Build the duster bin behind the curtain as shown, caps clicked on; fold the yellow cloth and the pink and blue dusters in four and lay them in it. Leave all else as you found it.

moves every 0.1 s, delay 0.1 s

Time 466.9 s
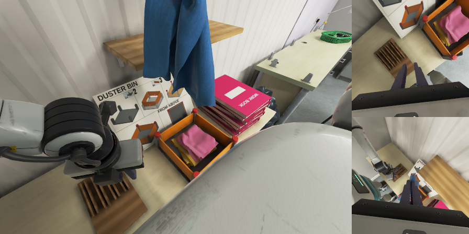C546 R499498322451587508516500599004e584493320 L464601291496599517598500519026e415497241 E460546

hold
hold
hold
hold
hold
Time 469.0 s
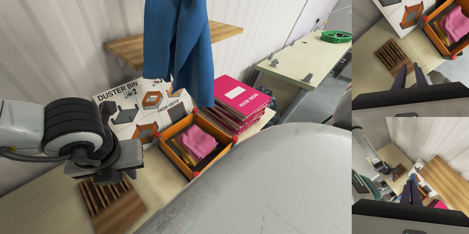C546 R499498322451587508516500599004e584494320 L464601291496599517598500519026e415497241 E460546

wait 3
B500500503
B500500511
B500500522
B500500532
L499500500 B500500541
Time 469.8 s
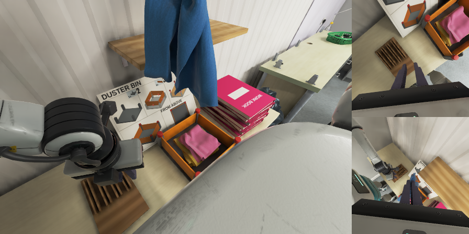C546 R499498322451587508516500599004e584494320 L464601291496599517598500519026e415497241 E460546

R499500500 B500500549
B500500556
B500500563
R499500499 L499500499 B500500569
B500500574
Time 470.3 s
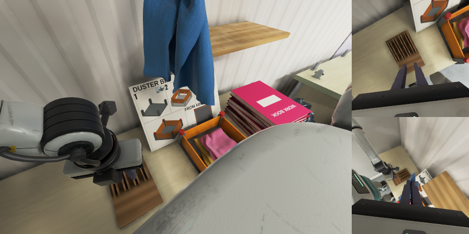C546 R499498322451587508516500599004e584493320 L464601291496599517598500519026e415497241 E460546

B500500577
B500500579
B500500580
B500500579
B500500577
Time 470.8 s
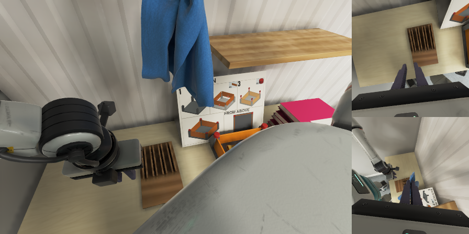C546 R499498322451587508516500599004e584493320 L464601291497599517598500519026e415497241 E460546

B500500574
B500500569
B500500563
B500500556
L501500500 B500500549
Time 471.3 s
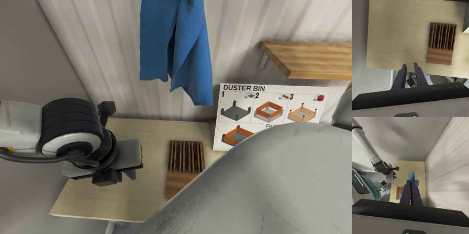C546 R499498322451587508516500599004e584493320 L464601291497599517598500519026e415497241 E460546

B500500540
R501500500 B500500531
B500500521
B500500511
R502500501 L501500501
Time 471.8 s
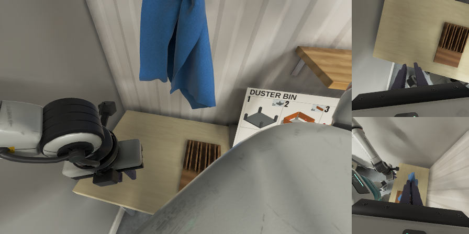C546 R499498322451587508516500599004e584493320 L464601291497599517598500519026e415497241 E460546

hold
hold
hold
R499500499
hold
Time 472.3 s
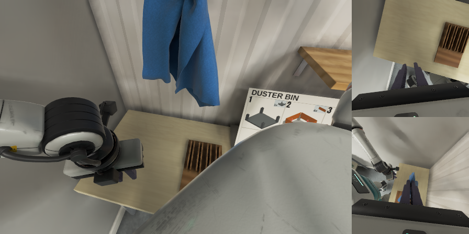C546 R499498322451587508516500599004e584494320 L464601291496599517598500519026e415497241 E460546

hold
hold
hold
E510499
E533496
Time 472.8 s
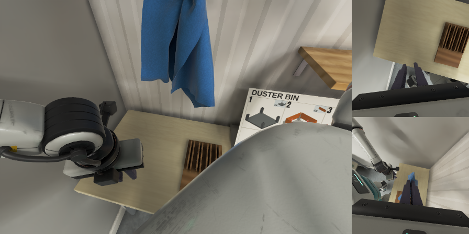C546 R499498322451587508516500599004e584494320 L464601291496599517598500519026e415497241 E460546

E558494
E569492
E558494
hold
hold
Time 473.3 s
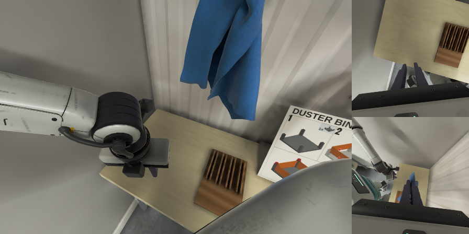C544 R522499319455587520541500591004e604494295 L481602298501599517600500493026e421497262 E475544

hold
hold
hold
hold
hold
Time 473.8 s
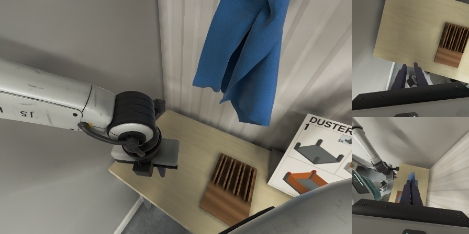C544 R527499317456587523546500589004e608494289 L485602299502599517599500488026e422497266 E478544

hold
hold
hold
hold
hold
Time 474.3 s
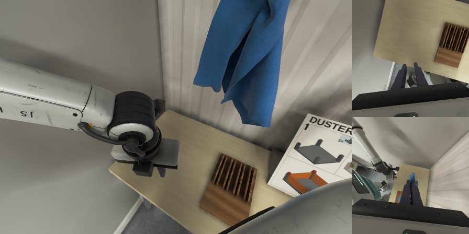C544 R527499317456587523546500589004e608494289 L485602299502599517599500488026e422497266 E478544

hold
hold
hold
hold
hold
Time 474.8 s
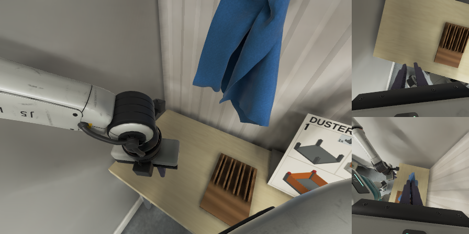C544 R527499317456587523546500589004e608494289 L485602299502599517599500488026e422497266 E478544

hold
hold
hold
R500501501500498500500 L500500500500500500512
R501501503500497499500
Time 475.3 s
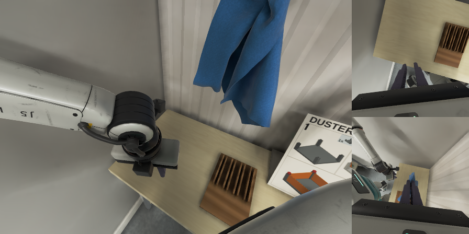C544 R527499317456587523545500589004e608494289 L485602299502599517599500488026e422497266 E478544

R502502504500495499500
R502503505500493499500
R502504507500491498500
R502505508500490497500
R503505508501490497500 L501498501502501500500
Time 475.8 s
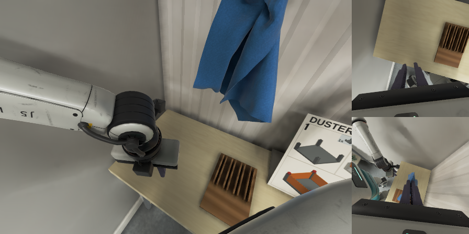C544 R528501320456588517534499594004e607495291 L485602299502599517599500488028e422497266 E478544

R503506508501490498500 L503496503504502499500
R504505508500489498500 L505494504505502499500
R503505509500489498500 L506492506507502498500
R503505509500490497500 L507490508509504498500
R503505508501490497500 L508488509511505498500
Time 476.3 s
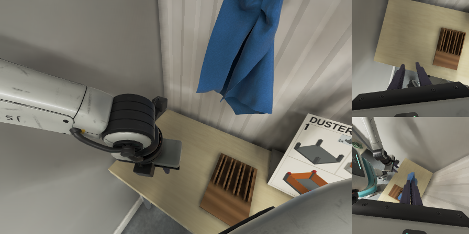C544 R530504325457590509514497599004e605497295 L487599301505596526599500484038e423495264 E478544

R503505508501489498500 L509487509512505497500
R504505508500489498500 L510487509512505497500
R503506509500490497500 L510487509511504497500
R503506509501490497500 L510487509511505497500
R504505508501489497500 L510486509512505497500
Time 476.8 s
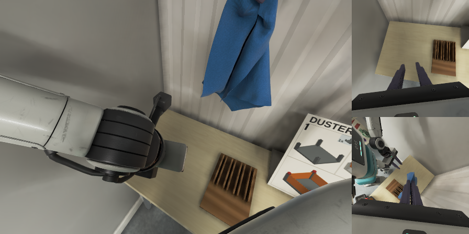C544 R531507330460592501494497600004e602498298 L492592306512588546597499475038e424489261 E478544

R504505508500489498500e494498504 L512486508511505497500
R504505509500490498500e494497503 L513486508511506496500
R503505509500490497500e493496502 L514486508511506495500
R503505509501490497500e493494501 L514486507510506495500
R504505508501489497500e494492498 L515486508510506495500
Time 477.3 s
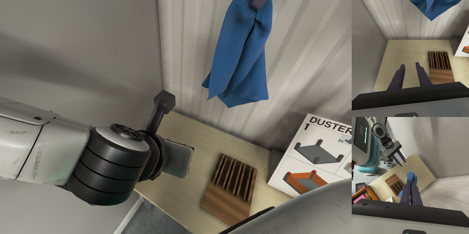C544 R533509334465594494474497597004e599497300 L499584310524575561593499465038e423489260 E478544

R504505508500489498500e493490497 L515486507510507495500
R504505509500490498500e492489497 L515485507510507496500
R504505509501490498500e492489497 L515485507510506495500
R504505509501489497500e490488497 L515486506510506495500
R504505509500489497500e488488497 L513488506509506496500
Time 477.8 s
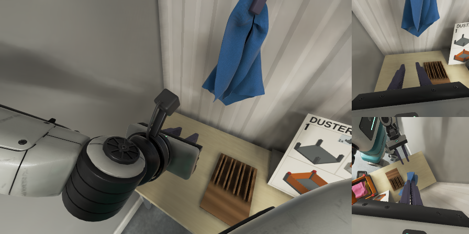C544 R536512339471595488455498589004e595491299 L507576314538560570588499453038e420493262 E478544

R504505509500490497500e487488498 L510489505508505497500
R503504508501491498500e488490498 L508492504506503497500
R503503506501492498500e490492498 L506494502504502498500
R502503504500494499500e492494499
R501502503500496499500e494496499
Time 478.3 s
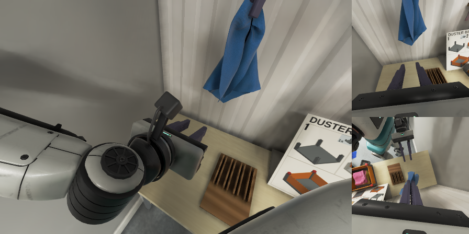C544 R537514343478596484441500581004e588486298 L512572316546550573585500447038e418498264 E478544

R501501502e497498499
L500500500
hold
hold
hold
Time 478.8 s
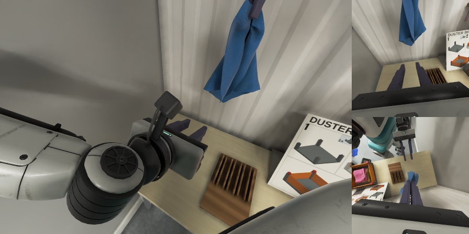C544 R538515344478596483439500579004e587485298 L512571316546550573585500447038e418498264 E478544

hold
hold
hold
hold
hold
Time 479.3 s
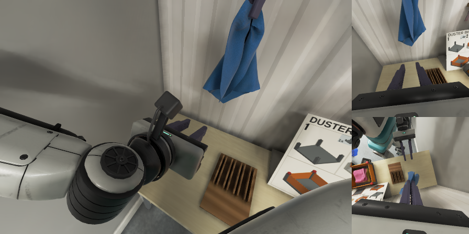C544 R538515344478596483439500579004e587485298 L512572316546550573585500447038e418498264 E478544

hold
hold
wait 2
L502498502501501499497
L504496504
L506493505501502499500
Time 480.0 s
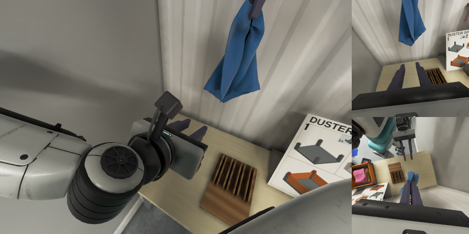C544 R538515344478596483439500579004e587485298 L512571317546550574585500447038e417498265 E478544

L508490506502502498500e501498499
L510488509503502497500e502499500
L512486511504503497500
L513485511504503498500
L512485511504503497500
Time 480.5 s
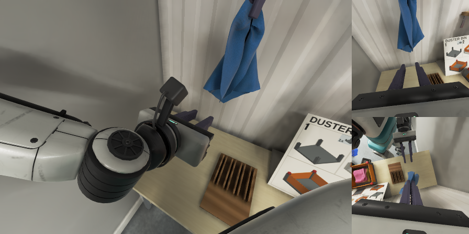C544 R538515344478596483439500579004e586484298 L517566321551545574582500443035e418498265 E478544

L512485511504503497500
L512486511504503497500
L513488512503503498500e504502503
L514492513502503498500e506503505
L514496514502503498500e505510508
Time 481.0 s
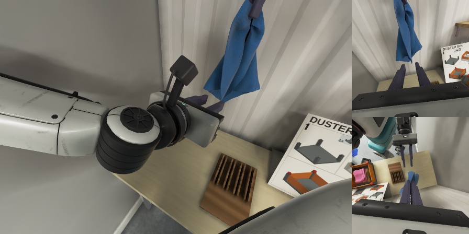C544 R538515344478596483439500579004e587484298 L524558327557537573579500439035e419500266 E478544

L513500515e503518511
L511502514501502499500
L510502511
L507501508
L505500505500501500500e503508504
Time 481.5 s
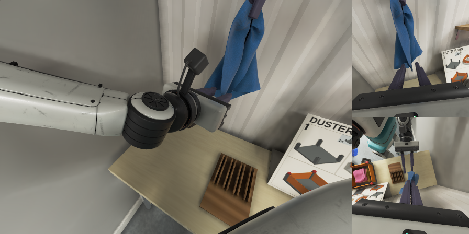C544 R538515344478596483439500579004e587485298 L531558335561534572577500436035e422506271 E478544

L502500503
hold
L500500500
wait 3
L500500500500500500493
hold
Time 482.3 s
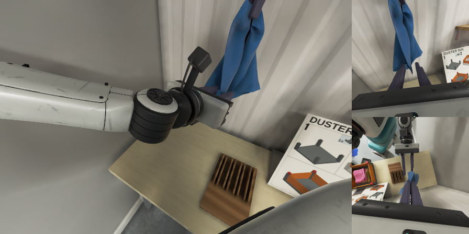C544 R538515344478596483439500579004e587485298 L532558336561534571576500435035e422508272 E478544

hold
L500500500500500500493
hold
L500500500500500500493
hold
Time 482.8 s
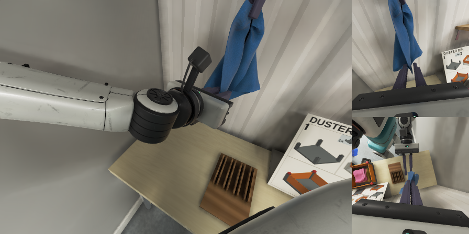C544 R538515344478596483439500579004e587485298 L532558336561534571576500435021e422508272 E478544

L500500500500500500495
hold
L500500500500500500497
hold
L500500500500500500497
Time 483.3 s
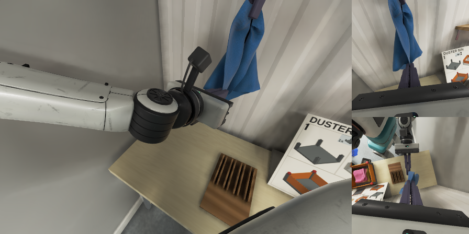C544 R538515344478596483439500579004e587485298 L532558336561534571576500435002e422508272 E478544

hold
hold
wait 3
R498502501500501500500 L497500499499500501500
R497504502500504500500 L495501498498499502500
R495507503500506500500 L492502496496499503500
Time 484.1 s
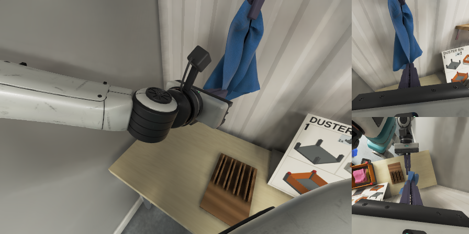C544 R537515344478596484440500580004e587485298 L531558336561535571576500435002e422508271 E478544

R493509504500508501500 L490503495495500505500
R491511505500511500500e506507504 L486503494493500506500e504470484
R490513506500513500500 L484503493492499507500
R490514507500513501500 L483504492491498507500
R490514507500513501500e506509505 L483504492491498507500
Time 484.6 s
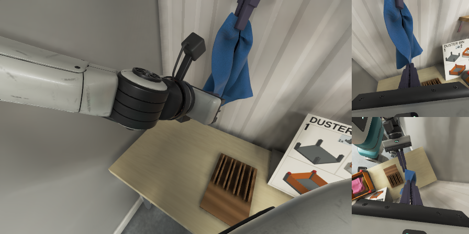C544 R533521347475596488457500590004e589487299 L524560333555549567577500436002e423495265 E478544

R489514507500513500500 L483504492491499507500
R490514507500513500500 L483505492491499508500e532459466
R491512506500512500500 L485504492492499507500e545459462
R493511504500510501500 L487499496494498505500e527476475
R492511505500510501500e504505503 L487500497494498505500e490500498
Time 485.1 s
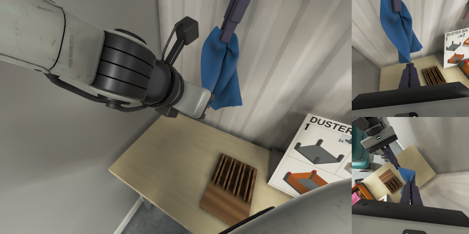C544 R527529350473596494479500598004e590490300 L515561329547566559578500438002e436475249 E478544

R489513507500512500500e503508505 L483504494492499506500
R487516507500513500500e502507505 L481505493491499506500
R487518506500513501500e502508505 L481504494491499507500
R487518506501512501500e502509506 L482502495491499507500
R486519507501512501500 L481502497491499507500
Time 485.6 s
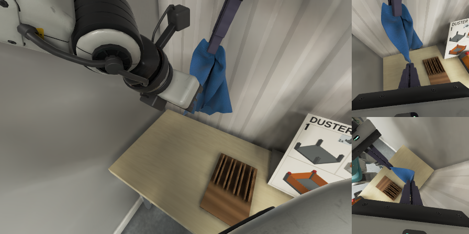C544 R521537353472596500502500600003e592493303 L506562326537578550580500440002e426479252 E478544

R486519507500512502500 L480502499491498506500
R486519506500511502500 L480502500491498506500
R486518506501511501500 L481501500491498506500
R486519506501511501500 L480502500491498507500
R486519506500511502500 L480501500491498507500
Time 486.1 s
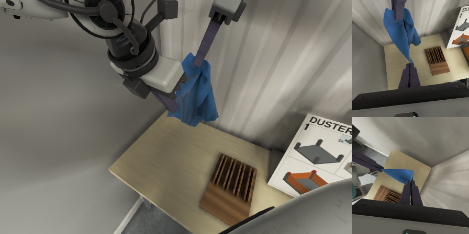C544 R513548357470595507523500597003e591495305 L495563325526589536582499443002e421485255 E478544

R487519507500511502500e497507507 L480501500491499506500
R487519507501512501500e495507508 L480501499491499506500
R486519506501512501500e494503505 L480501499491498506500
R486517505500511502500e492500504 L481500499492498507500
R488515505500509502500 L483500500493498506500
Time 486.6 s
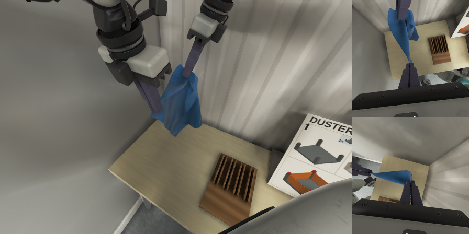C544 R506558360470594514543500590004e588498308 L484563325515597521584499445002e421488258 E478544

R491513505501507501500 L486500500494498504500
R494509504501506500500 L490500500495499503500
R496506502500504500500e498503503 L493500500497500503500
Re500504503
hold
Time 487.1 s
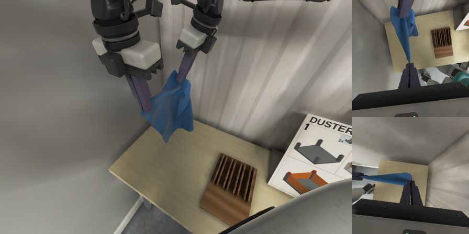C544 R502564362471594517553501585004e585498310 L479564325508599512584500446002e424489261 E478544

hold
hold
hold
hold
hold
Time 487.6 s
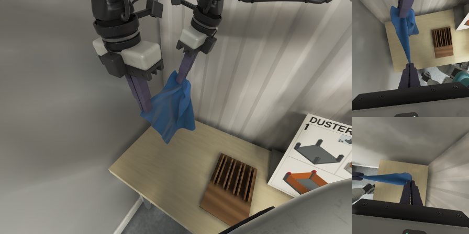C544 R502564362471594517553501585004e585499310 L479564325507599512584500446002e424489261 E478544

hold
hold
hold
hold
hold
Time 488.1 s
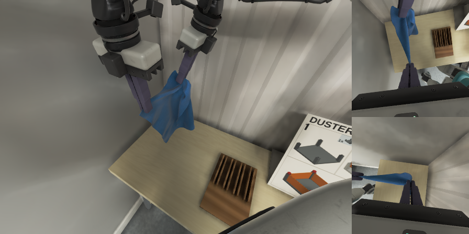C544 R502564362471594517553501585004e585499310 L479564325507599512584500446002e424489261 E478544

hold
hold
hold
R503502498 L503502497
R506505496 L506504494
R510508493500501499500 L511505491500499500500
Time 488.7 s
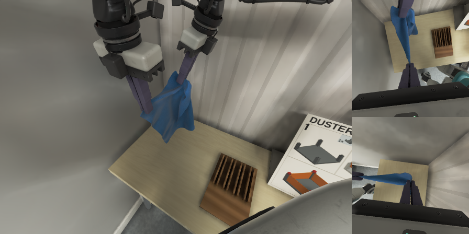C544 R503564361471594517553501585004e586499310 L479564324507599512584500446002e424489261 E478544

R513510491e513508498 L515507489
R516513489500500498500e517513498 L518510486
R519515487499500498500e518512496 L521511484
R520515485499501498500 L523511483
R521515485499500498500 L523511482
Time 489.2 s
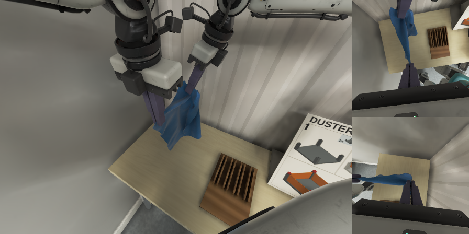C544 R511571355473595517553500585004e594503308 L489569317507599512585501447002e428488261 E478544

R521516485499500497500e519516495 L523511482
R520517486e517518496 L522513483
R520517486499501498500 L519517485
R520518486498500497500 L514521488
R515521489498500497500e510514497 L506525494e509505505
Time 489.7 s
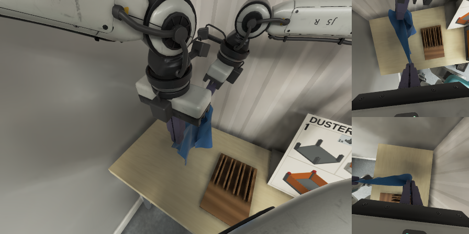C544 R522580347476596515554500584004e604511305 L500577308507599512585501447002e435487262 E478544

R510525493499500497500e505515502 L498528500e504507506
R504527498499500497500e498510506 L490527506e497510508
R497527502499500498500 L484523510e492511507
R490525507 L480519513e489511506
R484521510 L478517514e488510505
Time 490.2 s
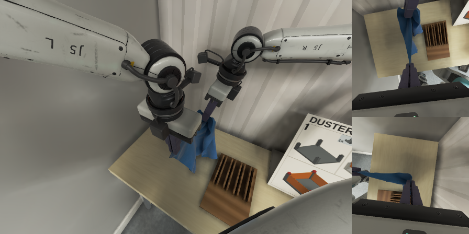C544 R524593345481597512553500585004e606517306 L496591311507599512585500447002e436491265 E478544

R481518513502501501500 L477516514e488510505
R480517514502501502500 L477516514e488511505
R480517514502500503500 L478517513e489512505
R481517514502500503500 L479518513e490512505
R481518513502500503500 L480519513e491513505
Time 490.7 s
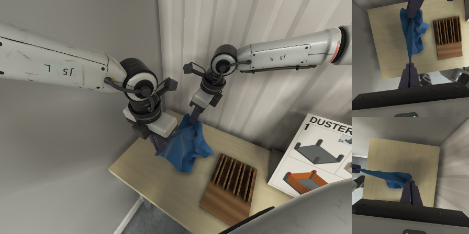C544 R514603352478597514553500585004e596518313 L485600318508599512585500447002e429497268 E478544

R481519513503500502500 L480521512e492514506
R482520512503500502500 L481522511e492515506
R483520512502500502500 L481521512e492515505
R484521512502501502500 L481522512500499500500e492516505
R484521512502501502500 L481522512e493516505
